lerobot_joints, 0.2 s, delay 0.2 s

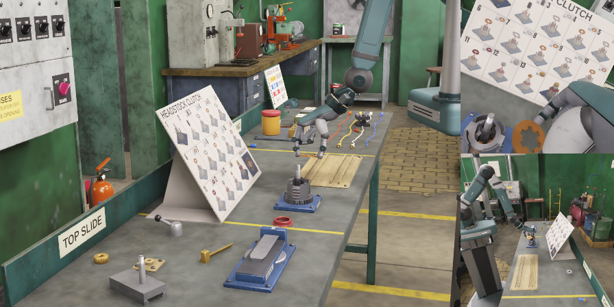R joints -75 34 132 -26 25, 158 461 122, -22 15 -96, 57 82 0, 31, tips 15 15 124, 15 77 126, 7 44 70. Torso joints 778. Base. Camera -1414 890 543, 96 -13 -25, -14 -99 -2
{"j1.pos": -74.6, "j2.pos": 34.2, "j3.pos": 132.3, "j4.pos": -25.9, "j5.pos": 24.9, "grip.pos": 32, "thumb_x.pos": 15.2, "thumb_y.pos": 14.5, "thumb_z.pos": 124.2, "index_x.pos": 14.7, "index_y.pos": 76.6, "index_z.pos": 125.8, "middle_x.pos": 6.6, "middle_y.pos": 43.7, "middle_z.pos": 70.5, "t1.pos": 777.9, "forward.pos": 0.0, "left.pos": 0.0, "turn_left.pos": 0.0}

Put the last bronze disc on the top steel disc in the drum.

{"j1.pos": -81.3, "j2.pos": 40.0, "j3.pos": 124.9, "j4.pos": -23.5, "j5.pos": 22.5, "grip.pos": 16, "thumb_x.pos": 15.3, "thumb_y.pos": 17.7, "thumb_z.pos": 124.0, "index_x.pos": 15.0, "index_y.pos": 73.4, "index_z.pos": 125.6, "middle_x.pos": 6.6, "middle_y.pos": 43.7, "middle_z.pos": 69.8, "t1.pos": 777.9, "forward.pos": -0.1, "left.pos": 0.0, "turn_left.pos": 0.0}
